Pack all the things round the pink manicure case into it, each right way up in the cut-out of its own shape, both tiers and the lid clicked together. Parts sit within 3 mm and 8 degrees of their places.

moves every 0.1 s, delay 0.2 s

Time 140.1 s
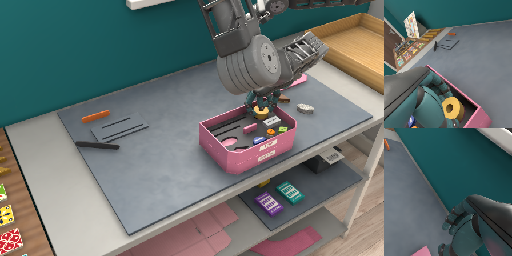C540 R535671555500600500411500545025t515526624i523566625m506567625r490540566e647606544 L548682483500600501598500520037t515479624i524426625m506427625r490457556e524605419

L500502500499500500500
L500504500
L500505500
L500505500t500488498
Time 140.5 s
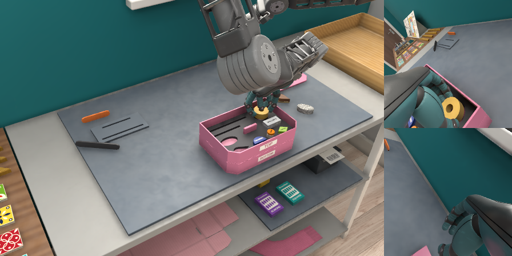C540 R535671555500600500411500545025t515526624i523566625m506567625r490540566e647606544 L548682483500600500598500520037t515479624i524426625m506427625r490457556e524606419

L500505500
hold
hold
hold
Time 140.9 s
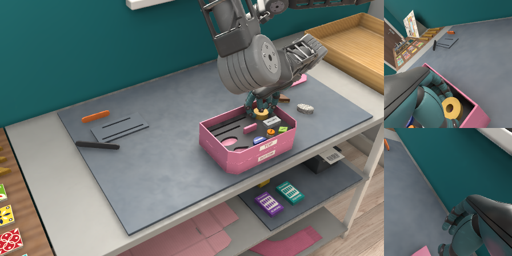C540 R535671555500600500411500545025t515526624i523566625m506567625r490540566e647606544 L548684484500600500598500520037t515479624i524426625m506427625r490457556e525606419

Lt500491498i499505499m500504499
Lt500497500i500502500m500501500
Lt500501500i500499500m500499500
Lt500503500i500497500m500497500
L500501500t500504500i500496500m500496500
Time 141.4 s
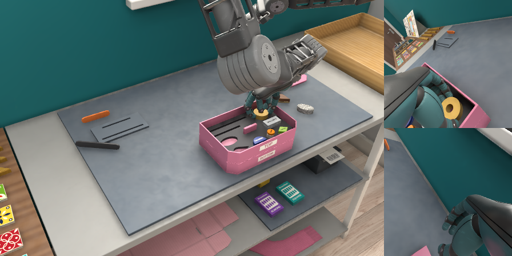C540 R535671555500600500411500545025t515526624i523566625m506567625r490540566e647606544 L548684483500600500598500521038t515479624i524426625m506426625r490457556e525606419

hold
Lt500504500
Lm500498500
Lt500505500i500499500
L501499500i500498500
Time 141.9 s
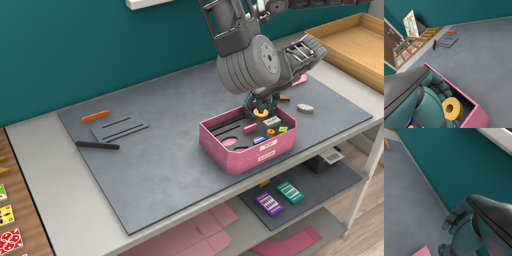C540 R535671555500600500411500545025t515526624i523566625m506567625r490540566e647606544 L547684483500600500598500521044t515481624i524422625m506423625r490457556e525606419

L501496500t500505500
L501491501t499505500i500501500m500501500
L501486501
L500483500t500501500r500501502
L500484499t501499500r500501505
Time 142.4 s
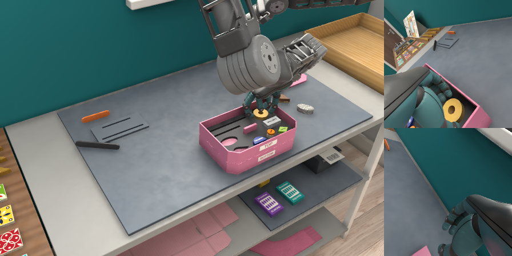C540 R535671555500600500411500545025t515526624i523566625m506567625r490540566e647606544 L547683483500600500598500520049t514485624i524421625m506421625r490457556e525606419

L500490500t501498500r500501505
L500496501r500501506
Lr500501505
Lr500501504
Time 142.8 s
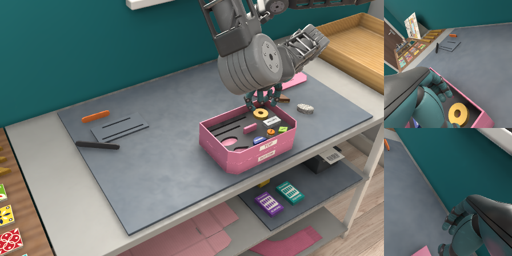C540 R535671555500600500411500545025t515526624i523566625m506567625r490540566e647606544 L548677483500600500598500520048t515486624i524422625m506422625r490459560e525604417

R501500499500501500500t500494500i500507500m500506500 L498499499
R507499493500506500500 L488494495500504500500r500500501
R515498485500512500500m500505500 L475489489500508500500e472499481
R523501476500518500500 L461488482500513500500e460492471
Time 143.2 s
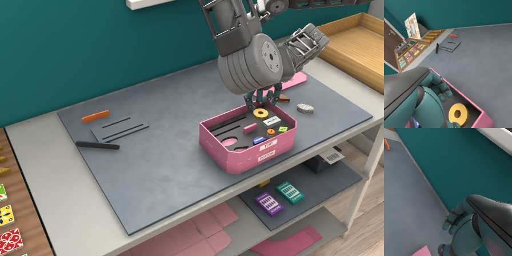C540 R535671555500600500411500546028t515525624i523568625m506568625r490540566e647606544 L547676483500600500598500520047t515485624i524422625m506422625r490460565e525604417

R527505473500522500500 L451490478500516500500
R529508472500524500500 L446492476500518500500
R528510473501525499500e509493450 L444494476501519500500
R527510474501525499500 L444495477501519500500
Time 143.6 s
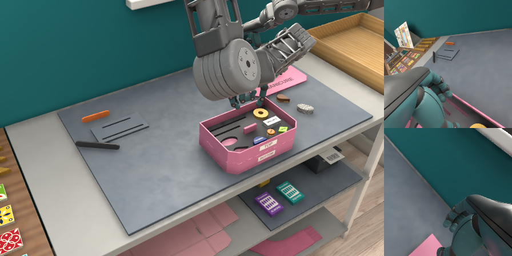C540 R544671547499600500424500565037t515521624i523573625m506573625r490540566e652605530 L533672477501600500600499504047t515485624i524422625m506422625r490460566e510601406

R526510475501525500500 L446496478500518501500
R527511475500525500500 L457501482500514501500
R528511474500525500500 L470505487500509500500
R529512474500524499500 L485505494500505500500
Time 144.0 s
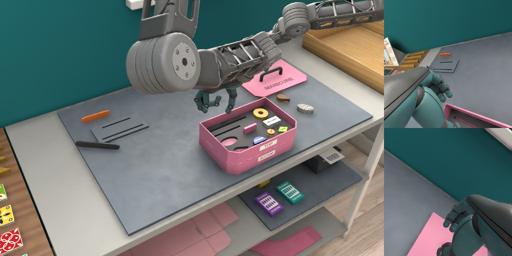C540 R555675536500600500451499587037t515521624i523573625m506573625r490540566e655601510 L511669468501600500597499477047t515485624i524422625m506422625r490460566e481591396

R528513474500523499500e496489470
R522515479500519500500
R516515485501514500500
R508509493501508499500
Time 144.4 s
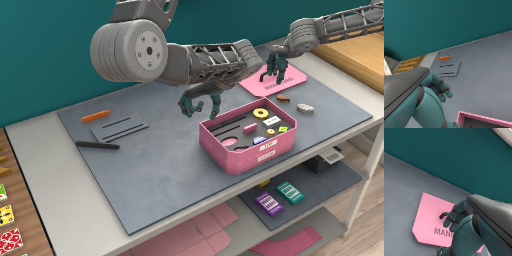C540 R567680526500600500483500599037t515521624i523573625m506573625r490540566e655596495 L503671465501600500595499468047t515485624i524422625m506422625r490460566e471585396

R503503497500503499500
R500500500
hold
R500502500
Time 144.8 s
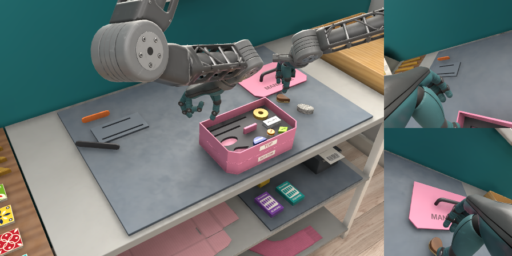C540 R571684522500600501497499600037t515521624i523573625m506573625r490540566e653595490 L503671465500600500595500468047t515485624i524422625m506422625r490460566e471586396

R500508501
R500515502
R500520501
R501522501
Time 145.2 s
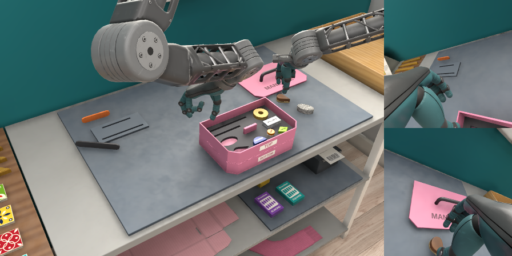C540 R571686522500600501497499600037t515521624i523573625m506573625r490540566e653595491 L503671465500600500595500468047t515485624i524422625m506422625r490460566e471586396

R501519501
R500514500
R500508500
R500503500
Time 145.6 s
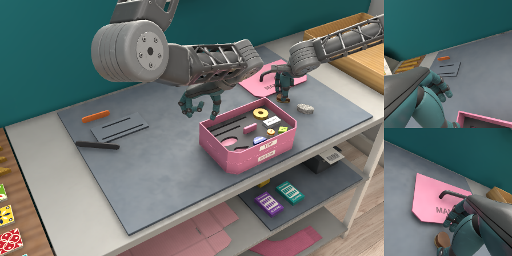C540 R571694522500600501496499600037t515521624i523573625m506573625r490540566e650598491 L503671465500600500595500468047t515485624i524422625m506422625r490460566e471586396

hold
hold
Rt500511500i500489500m500489500
Rt500503500i500499500m500498499
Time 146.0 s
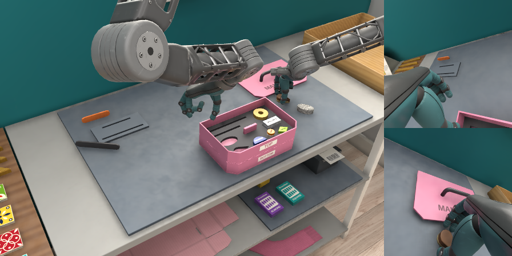C540 R571696522500600501497499600037t515521624i523573625m506573625r490540566e649599492 L503671465500600500595500468047t515485624i524422625m506422625r490460566e471586396

Rt500503500i500497500m500496500
Rt500503500i500495500m500495500
Rt500503500i500496500m500496500
Rt500503500i500495500m500496500
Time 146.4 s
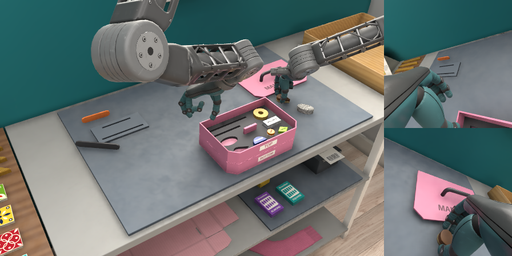C540 R571696522500600501497499600028t515525624i523569625m506568625r490540566e649599492 L503671465500600500595500468047t515485624i524422625m506422625r490460566e471586396

Ri500499499m500498499
Rt501508498i500497499m500496498r500501498
Rt501513496i499495498m500494497r500500497
hold
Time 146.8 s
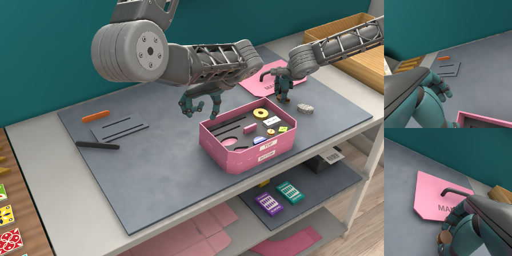C540 R571696522500600501497499600023t515526624i524565625m506565626r490540566e649599492 L503671465500600500595500468047t515485624i524422625m506422625r490460566e471586396

Rt501512497i499494499m500493498r500500497
R500499500r500500497
R500497500
R500494500r500500497
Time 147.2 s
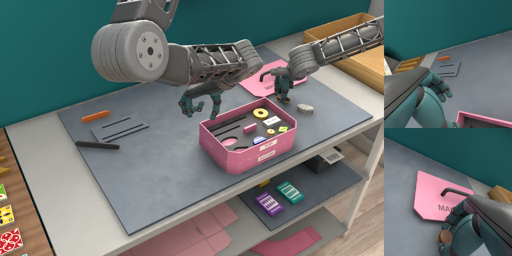C540 R571696522500600501496499600021t515528624i524565625m506565625r490540562e649599492 L503671465500600500595500468047t515485624i524422625m506422625r490460566e471586396

R500492500
R500491500
R500493500r500501498
R500496500
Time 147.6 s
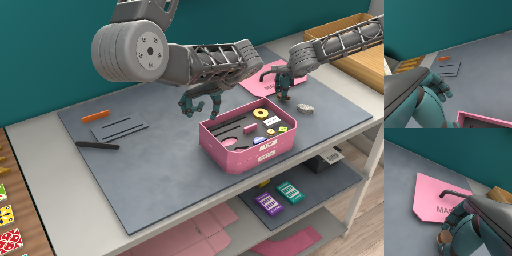C540 R571693522500600501496499600021t515528624i524564625m506564625r490540558e650598491 L503671465500600500595500468047t515485624i524422625m506422625r490460566e471586396

hold
Rr500501499
hold
R499492500499499500500 L497498504
R499477499499496500500e512492505 L492493512e494503504
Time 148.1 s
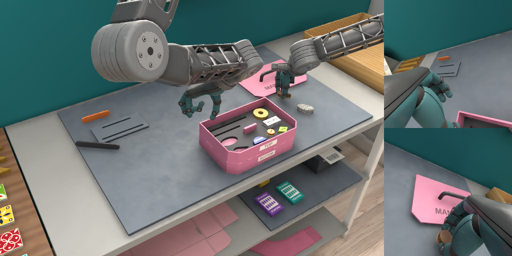C540 R571692522500600501496499600021t515528624i524564625m506564625r490542556e651597491 L503671465500600500595500468047t515485624i524422625m506422625r490460566e471586396

R495463492499491500500 L485491524e492507508
R489455481499486500500 L479494536e494512512
R480460465498483500500 L475498542e497517515
R473474453498482500500 L474500544e498520517
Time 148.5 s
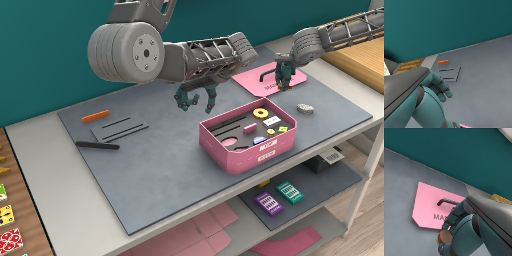C540 R570681520500600499488501599021t515528624i524564625m506564625r490542556e655595492 L499668471500600500595500468047t515485624i524422625m506422625r490460566e469587397

R468489445498481500500 L477504538e499519516
R466496443497479499500 L483507527e500515513
R466499442497479499500 L491508515e500509509
R467500442497479499500 L496504507
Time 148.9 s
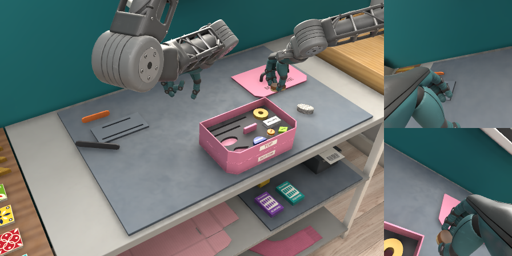C540 R559672500502600497463504593021t515528624i524564625m506564625r490542556e655592489 L489669488500600500595500468047t515485624i524422625m506422625r490460566e468594404

R467500442498479499500
R467500442497479499500
R466500442497479499500e470518496
R467502443498480499500e466519497
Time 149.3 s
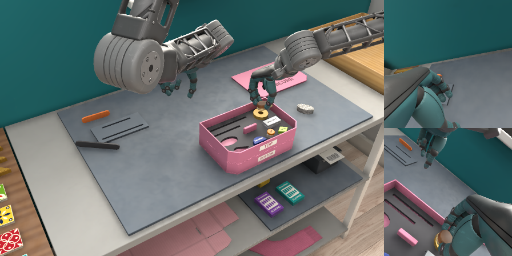C540 R545672476506600495437508577021t515528624i524564625m506564625r490542556e645596483 L487670490500600500595500468047t515485624i524422625m506422625r490460566e468597406

R469507448498482499500e465514493 L500501500
R473514452498485499500
R481520465498488499500
R490523482499491499500
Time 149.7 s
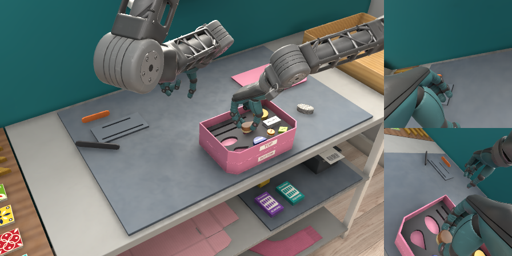C540 R532674454509599494419511557021t515528624i524564625m506564625r490542556e632602479 L487671490500600500595500468047t515485624i524422625m506422625r490460566e468597406

R497520495499495499500
hold
hold
hold
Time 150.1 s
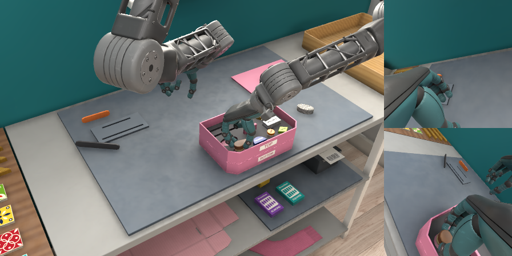C540 R528682447511599494413513548021t515528624i524564625m506564625r490542556e623605478 L487671490500600500595500468047t515485624i524422625m506422625r490460566e468597406

hold
R500501500
R500502500
R500503500
R500503500
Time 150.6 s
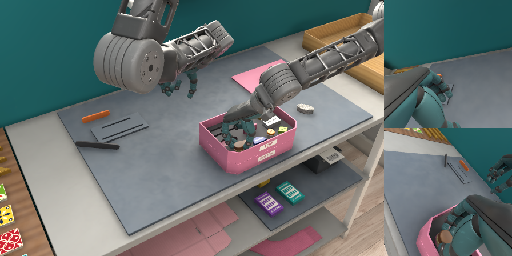C540 R528682447511599494413513548021t515528624i524564625m506564625r490542556e623605478 L487671490500600500595500468047t515485624i524422625m506422625r490460566e468597406

R500503500
R500503500
R500503500501500501500
R500503500
